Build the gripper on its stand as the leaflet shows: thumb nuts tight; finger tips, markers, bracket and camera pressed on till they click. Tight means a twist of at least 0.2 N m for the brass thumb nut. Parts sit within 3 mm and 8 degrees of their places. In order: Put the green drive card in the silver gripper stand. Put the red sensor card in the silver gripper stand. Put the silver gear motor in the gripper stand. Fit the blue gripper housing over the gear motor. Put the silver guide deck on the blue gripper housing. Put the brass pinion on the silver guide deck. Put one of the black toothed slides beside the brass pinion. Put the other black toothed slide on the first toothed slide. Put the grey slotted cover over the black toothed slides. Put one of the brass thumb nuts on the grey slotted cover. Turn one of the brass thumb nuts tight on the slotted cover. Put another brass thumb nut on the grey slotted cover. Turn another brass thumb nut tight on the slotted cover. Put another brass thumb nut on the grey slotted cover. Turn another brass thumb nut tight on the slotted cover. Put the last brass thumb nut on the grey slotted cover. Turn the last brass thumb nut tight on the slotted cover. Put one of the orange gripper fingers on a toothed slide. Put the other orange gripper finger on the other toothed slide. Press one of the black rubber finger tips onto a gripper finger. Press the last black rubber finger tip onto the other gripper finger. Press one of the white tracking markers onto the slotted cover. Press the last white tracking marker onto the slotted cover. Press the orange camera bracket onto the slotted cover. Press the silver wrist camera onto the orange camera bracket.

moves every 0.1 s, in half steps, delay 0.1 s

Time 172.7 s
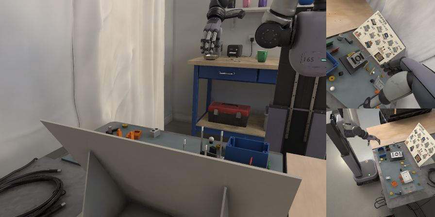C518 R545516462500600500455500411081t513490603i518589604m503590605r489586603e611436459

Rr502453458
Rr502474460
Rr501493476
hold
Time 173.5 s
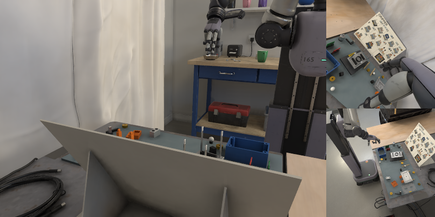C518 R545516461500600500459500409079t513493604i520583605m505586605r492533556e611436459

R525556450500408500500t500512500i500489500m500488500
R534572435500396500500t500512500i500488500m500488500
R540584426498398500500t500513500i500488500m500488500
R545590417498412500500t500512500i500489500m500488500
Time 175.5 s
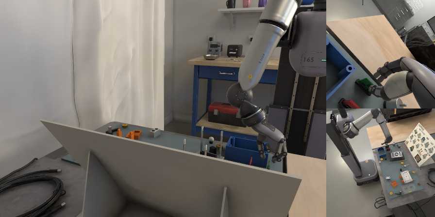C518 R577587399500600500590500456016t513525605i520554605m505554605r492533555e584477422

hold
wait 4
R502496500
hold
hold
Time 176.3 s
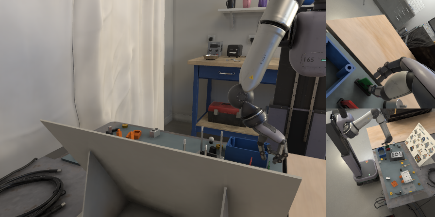C518 R578587399500600500590500457016t513525605i520554605m505554605r492533555e584477421

hold
R504514503
R504526503498502500500
R504536503
R502532502
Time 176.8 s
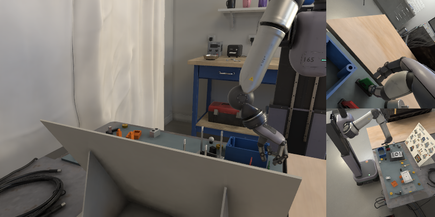C518 R578589399500600500590500457016t513525605i520554605m505554605r492533555e583479421

R502522502500500500500
R502510500
hold
Rt500505500i500497501m500495500
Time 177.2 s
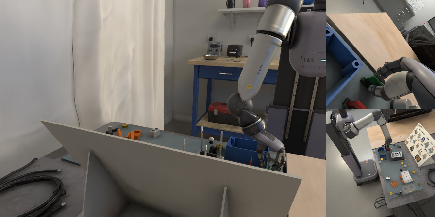C518 R578593399500600500590500456016t513525605i520554605m505554605r492533555e582482420

Rt500506500
Rt500506500i500495500m500494500
Rt500506500i500493500m500494500
Rt500505500i500493500m500494500
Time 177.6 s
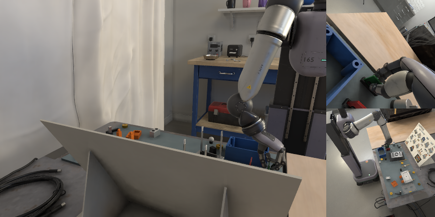C518 R578594399500600500590500456008t513530605i520551606m505549606r492533555e582483420

Ri500494500m500498500
Rt500504499i500498499m500497499
Rt500509497i499497498m500496497r500500499
Rt501513495i499496497m499494496r500500497
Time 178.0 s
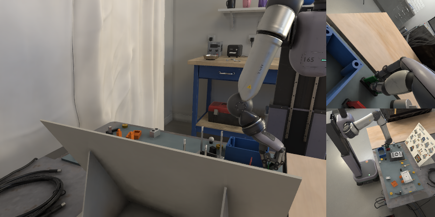C518 R578593399500600500590500456002t513531606i520545606m505547606r492533555e582482420

Rt501513495
Rt501513495i499494498m499492496
Rt500508497i499496499m500493498r500500498
Rr500500498
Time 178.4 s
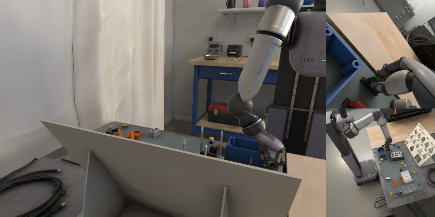C518 R578593399500600500590500456000t513534604i520545605m505547605r492533552e582483420

Rr500500498
Rm500494497r500500498
hold
R502496500
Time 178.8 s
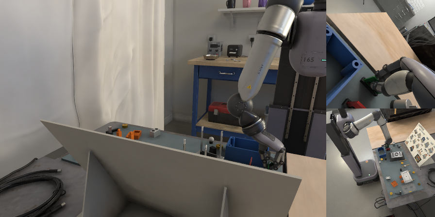C518 R578593399500600500590500456000t513532605i520545605m506546606r492534550e582482420

R502480500t499510497i499497499r500501499
R500460500500502500500
R490436500500510500500
R476420499500522500500
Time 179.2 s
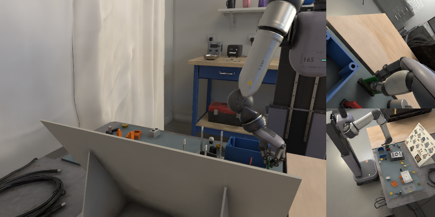C518 R578589399500600500590500455000t513533605i520545605m506546606r492534549e583480421

R450416496500550500500r500501499
R422422490500576500500
R400438488500596500500
R386450487500608500500i500498499r500501499
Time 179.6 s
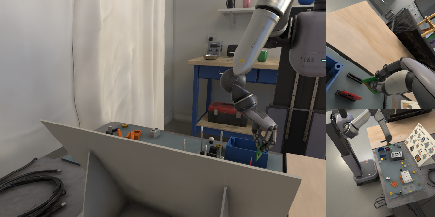C518 R568576398500600500570500429000t513533605i520545605m506546606r492535548e583469426

R382458486500612500500
R382460486500614500500t499511496i500497499
R382462486500614500500t499512496m499493497
R382468486500614500500t499513495i499496499m499492496
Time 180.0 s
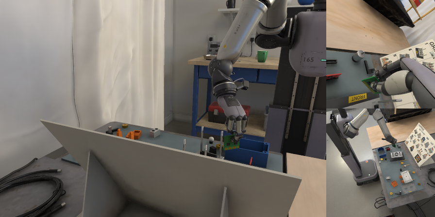C518 R547568396501600500510500401000t513533605i520545605m506546606r492536547e579462431

R392490488500604500500
R408516489500590502500
R438546491500564502500
R465566493500538502500
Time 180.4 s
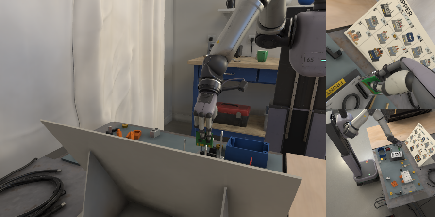C518 R528568394501600500451500413000t513533605i520545605m506546606r492536547e577463432

R486566497
R496554499
R502530500
hold
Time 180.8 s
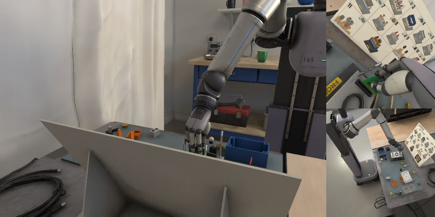C518 R525578393501600500442500419000t513533605i520545605m506546606r492536547e576473426

hold
hold
hold
hold
R504502499498504508500
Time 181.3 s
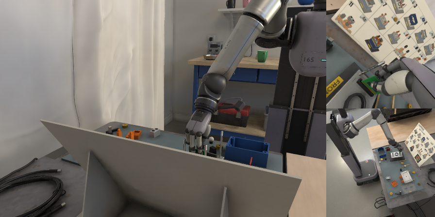C518 R525579393500600500442500419000t513533605i520545605m506546606r492536547e577474425

R506506499495506513500
R508510500
R506512499496502507500
R502514500
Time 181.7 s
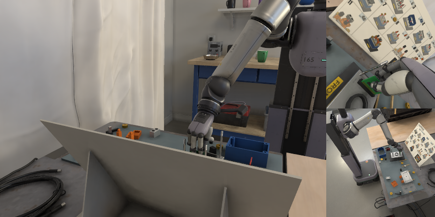C518 R526581393495600498440495420000t513533605i520545605m506546606r492536547e582477422

R502514502500500502500
R502512500
hold
hold
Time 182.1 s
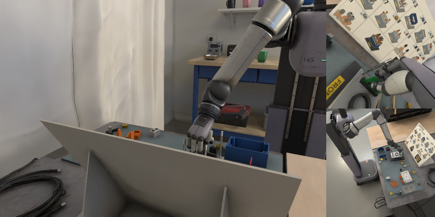C518 R526583393494600497440494420000t513533605i520545605m506546606r492536547e582480421

hold
Rt500509497i499498499m499493497
Rt500503499i500499500m500498499
Rt500499500i500501500m500501500
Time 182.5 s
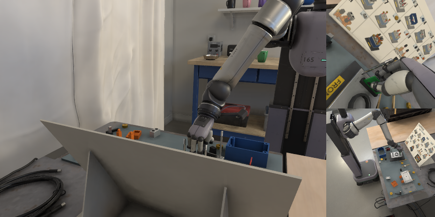C518 R526583393494600497440494420000t513533605i520545606m506546606r492536547e582480421

Rt500498500i500502500m500502500
Rt500497500i500503500m500503500
Rt500496500i500505500m500504500
Rt499494500i500507500m500506500r500499504
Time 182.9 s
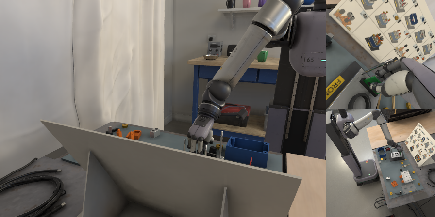C518 R526583393494600497440494420005t513531605i520547606m506549606r492536547e582480421

Ri500505500m500504500r500498505
Rm500502499r500498506
Rr500499504
Rr500500503
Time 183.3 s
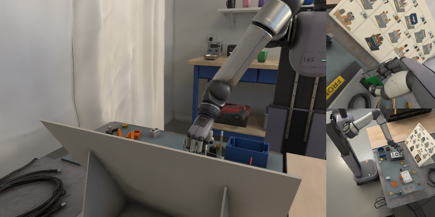C518 R526583393494600497440494420015t512525605i520553606m506553606r492534552e582480421

Rr500500502
hold
R502486500
R502474500r500500501
R502466500
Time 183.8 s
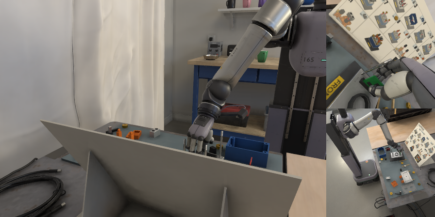C518 R526582393494600497440494420015t512525605i520553606m506553605r492534555e582480421

R504468501
hold
R502490500
hold
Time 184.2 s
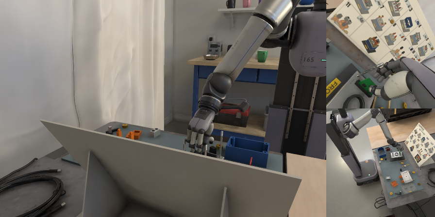C518 R526578393494600497440494420015t512525605i520553606m506553605r492534556e583475422

hold
hold
hold
Re479488512
Re453474529
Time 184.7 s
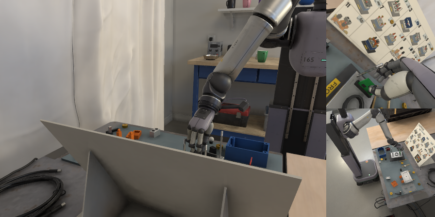C518 R526578393494600497440494420015t512525605i520553606m506553605r492534556e583475423

Re434468542
Re431472547
Re433478550
Re437484548
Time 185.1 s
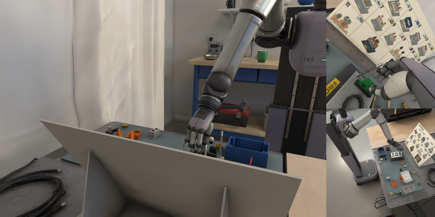C518 R526578393494600497440494420015t512525605i520553606m506553605r492534556e574471428

Re441488549
Re443494548
Re445498548
Re447502548
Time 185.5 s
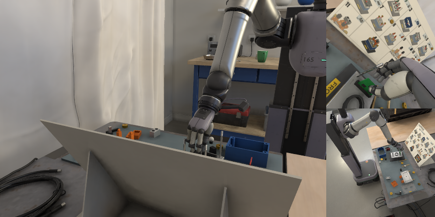C518 R526578393494600497440494420015t512525605i520553606m506553605r492534556e563468437

Ri500501500e449506549
R502486502e467496540
R502468502e490480529
R506446501500502500500e514460519
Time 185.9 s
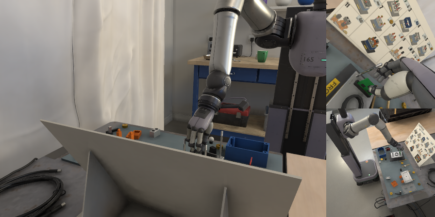C518 R526576393494600497440494420016t512525605i520554606m506553605r492534556e555469445

R510428502500504500500
R525426505500512500500
R543436511500524500500
R566468516500538498500
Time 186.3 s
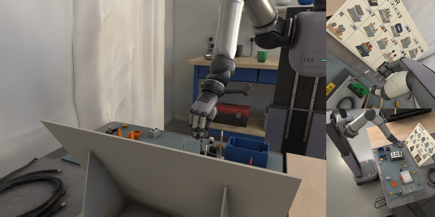C518 R528565394494600497436494423016t512525605i520554606m506553605r492534556e560460448

R583504521500550498500
R595536524501556496500
R601556527502560498500e608528420
R601564527500564498500e583540433
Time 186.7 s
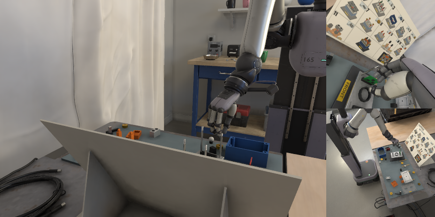C518 R542566397495600499417495445016t512525605i520554606m506553605r492534556e578455438

R599566526501572496500e543546450
R587558526499584496500e510548463
R571548523499598494500e490548471
R557542520499600494500
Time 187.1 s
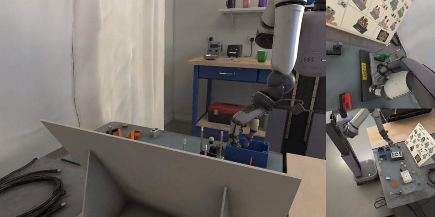C518 R558577401497600500401497488016t512525605i520554606m506553605r492534556e588462428

R546540516499596494500
R533538511499572496500
R517536506500544498500
R507526504
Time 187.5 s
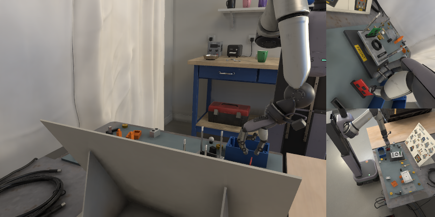C518 R566584403500600500408500539016t512525605i520554606m506553605r492534556e584471424

hold
hold
hold
R502512500
R500526500
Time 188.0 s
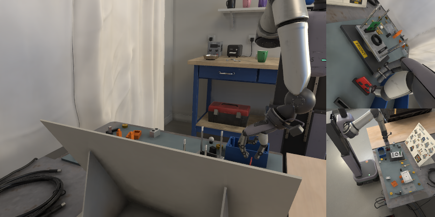C518 R566587403500600500410500543016t512525605i520554606m506553605r492534556e583475423

R500534500
R502532500498500500500
R502522500
hold
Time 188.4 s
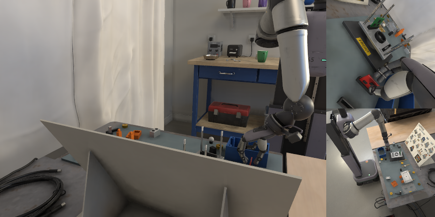C518 R566592403500600500410500543016t512525605i520554606m506553605r492534556e583479421

hold
Rt500505500i500495500m500496500
Rt500506500i500494500m500495500
Rt500506500i500493500
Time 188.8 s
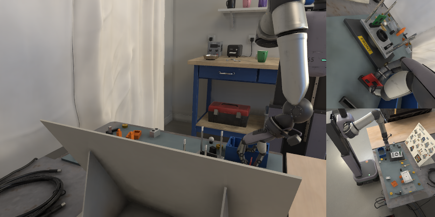C518 R566593403500600500410500544015t512526605i520553606m506553605r492534556e583480420

Rt500506500i500493500m500495500
Rt500506500i500493500m500495500
Rt500502499i499495499m500495500
Rt501505498m499498499
